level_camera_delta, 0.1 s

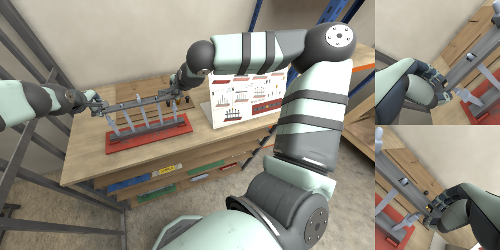R -49 373 449, -11 99 13, -32 -15 94, 25, tips 13 19 105, 17 57 105, 2 57 105, -10 58 102. L -312 374 363, 0 99 16, 31 15 -94, 25, tips 13 -19 104, 18 -57 105, 3 -57 105, -11 -57 102. Base. Head -30 52. Camera 575, 0 79 62, 100 0 0

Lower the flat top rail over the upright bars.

R499504500500500500485t502520494i500491498m500495498r500497499 L500504500500500500485t502480494i499510497m500505498r501504499 B500500500
